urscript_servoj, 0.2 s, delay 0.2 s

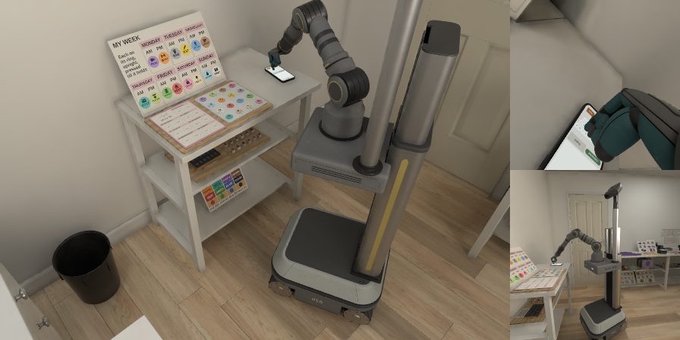R joints 35 49 -21 85 68 23 -69, 455 -409 25, 0 0 -100, 83 -56 0, 0, tips 18 37 68, 15 40 104, 6 37 62. Torso joints 502. Base. Camera -86 1085 877, 29 -67 -68, -92 -39 -1
servoj([0.6119, 0.8637, -0.3666, 1.4766, 1.1894, 0.4069, -1.2010])
rq_move(255)
set_thumb([0.018, 0.037, 0.068])
set_index([0.015, 0.040, 0.104])
set_middle([0.006, 0.037, 0.062])
set_torso([0.502])
set_base([0.000, 0.000, 0.0000])

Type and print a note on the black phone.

servoj([0.6156, 0.8588, -0.3626, 1.4843, 1.1893, 0.4057, -1.2062])
set_middle([0.005, 0.037, 0.062])
set_base([0.000, 0.000, -0.0005])
